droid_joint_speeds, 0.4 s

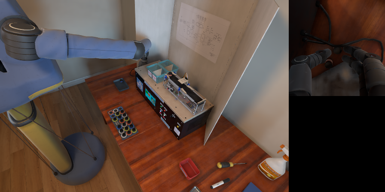R joints 72 10 -100 55 -66 -5 30, 888 4 51, -1 7 -100, -26 96 7, 30, tips 0 -27 176, 15 26 178, -15 25 178. Torso joints 896. Base. Camera 91 -1060 1077, 43 56 -71, 80 -60 1

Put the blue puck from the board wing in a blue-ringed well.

[-0.05, -0.04, -0.02, -0.11, 0.05, 0.01, -0.06, 0.80, 0.000, 0.000, 0.000, 0.000, 0.000, 0.000, 0.000, 0.000, 0.000, 0.000, 0.000, 0.000, 0.000]
